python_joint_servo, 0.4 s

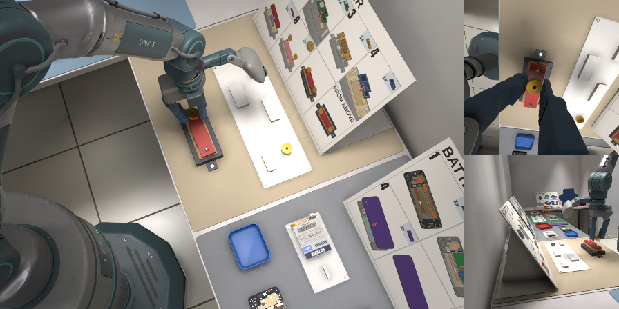R joints -20 33 113 -9 35 128, 504 149 83, 2 -9 -100, 98 -19 4, 26. Torso joints 193. Camera 380 -287 1033, 14 30 -94, 88 -47 -2
arm.servo_j([-0.350, 0.571, 1.976, -0.159, 0.609, 2.242])
arm.gripper.move(0.026)
torso.move(0.193)

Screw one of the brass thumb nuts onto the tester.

arm.servo_j([-0.353, 0.566, 1.983, -0.164, 0.601, 1.350])
arm.gripper.move(0.016)
